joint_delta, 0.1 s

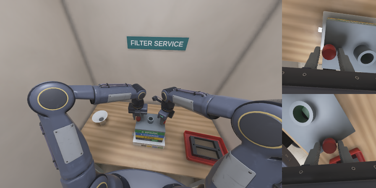R joints -37 26 -17 101 -13 62 149, 423 -89 1013, 0 0 -100, 86 -51 0, 39. L joints -5 29 28 100 -33 69 -130, 423 75 1013, 0 0 -100, 4 -100 0, 39. Torso joints 516. Base. Camera 57 11 1539, 75 10 -65, 13 -99 0

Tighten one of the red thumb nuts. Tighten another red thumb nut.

R557494574499465508280500 L463492449500524488730500 B500500500
